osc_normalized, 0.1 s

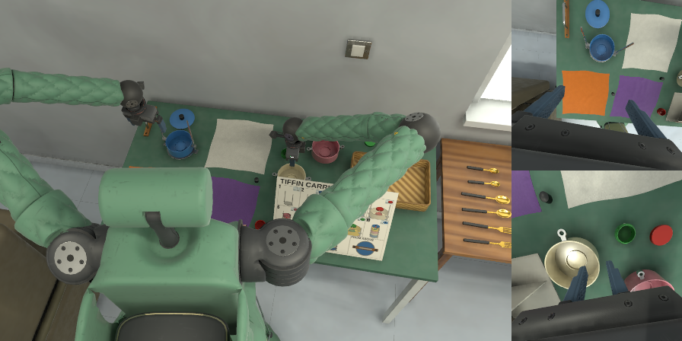R 685 -295 89, 0 0 -100, 99 -14 0, 34. L 674 233 348, 13 -4 -99, -28 -96 0, 110. Base. Camera -306 -233 1672, 51 5 -86, 2 -100 -5

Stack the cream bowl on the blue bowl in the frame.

[0.004, -0.003, -0.092, 0.002, 0.003, -0.014, 0.38, 0.000, 0.000, 0.000, 0.000, 0.000, 0.000, -1.00, 0.000, 0.000, 0.000]
